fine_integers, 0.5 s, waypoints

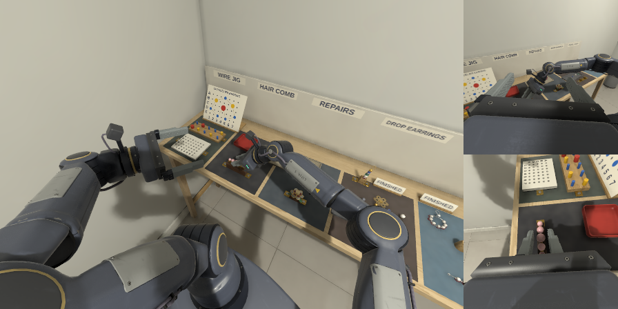R 396 403 63, -16 71 -68, 97 22 0, 28. L 183 367 320, 95 -30 -11, -32 -94 -12, 110. Base. Camera 27 59 645, 48 48 -73, 71 -70 0
39550,40279,6262,-15081,-18933,-6544,2823,18298,36714,32032,21932,-4793,20110,11000,0,0,0

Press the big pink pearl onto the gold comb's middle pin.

39762,37009,11195,-15082,-18934,-6546,2823,18301,36717,32023,21938,-4800,20108,11000,-21,-1,-3
